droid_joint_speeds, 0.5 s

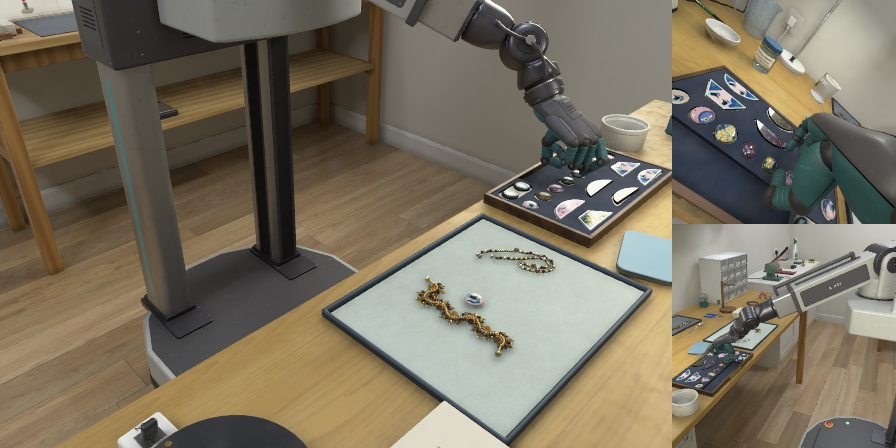R joints -29 66 53 -31 -34 49, 595 252 784, 4 0 -100, 100 2 4, 11, tips 18 26 104, 17 71 106, 7 33 76, -8 29 67, -18 30 60. Torso joints 697. Base. Camera 973 -639 1234, -62 57 -53, 67 74 0

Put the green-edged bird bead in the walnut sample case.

[0.37, 0.04, -0.047, 0.22, 0.06, -0.36, 0.86, -0.002, 0.001, 0.000, 0.001, -0.003, -0.001, -0.001, 0.004, 0.012, 0.000, 0.002, 0.010, -0.002, 0.004, 0.005, 0.000, 0.000, 0.000, 0.000]
